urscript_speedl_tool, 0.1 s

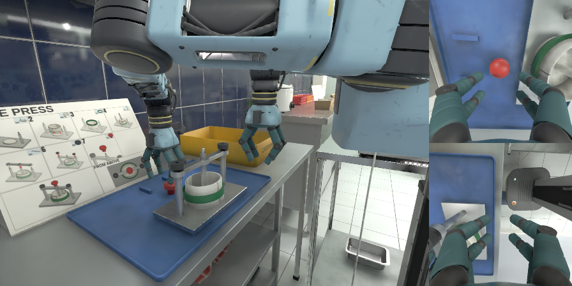R 120 184 559, -1 100 0, 85 1 -53, 30, tips 18 -23 131, 19 23 131, -19 22 131, -19 -23 131. L -142 239 579, 1 100 -1, 84 -1 -54, 55, tips 18 36 131, 19 -35 131, -19 -36 131, -19 36 131. Base. Camera 310, -1 25 97, 100 2 0

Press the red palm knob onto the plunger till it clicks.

speedl(in_tool([0.000, 0.000, 0.000, 0.00, 0.00, 0.00]), a=5) # right
rq_move(188) # right
set_thumb([0.000, 0.000, 0.000]) # right
set_index([0.000, 0.000, 0.000]) # right
set_middle([0.000, 0.000, 0.000]) # right
set_ring([0.000, 0.000, 0.000]) # right
speedl(in_tool([0.000, 0.000, 0.000, 0.00, 0.00, 0.00]), a=5) # left
rq_move(129) # left
set_thumb([0.000, 0.000, 0.000]) # left
set_index([0.000, 0.000, 0.000]) # left
set_middle([0.000, 0.000, 0.000]) # left
set_ring([0.000, 0.000, 0.000]) # left
set_base([0.000, 0.000, 0.00])
